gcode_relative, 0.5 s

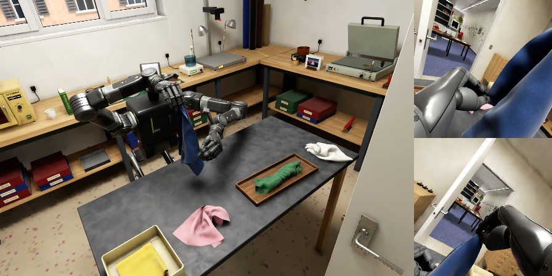R 533 -84 416, 70 0 -71, 71 0 70, 0, tips 12 45 122, 23 52 125, 3 55 126, -13 47 122, -27 49 109. L 596 -61 204, 8 -93 -36, -97 0 -24, 0, tips 16 -41 125, 22 -50 126, 5 -47 126, -13 -47 122, -28 -49 110. Base. Camera 1313 -498 823, -70 47 -54, 59 80 -8

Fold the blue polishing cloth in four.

T1 G91 G1 X-5.2 Y-0.2 Z-5.3 A0.3 B2.0 C0.0 S0.0
T2 G91 G1 X-6.2 Y19.4 Z-2.4 A3.6 B-0.2 C0.8 S0.0
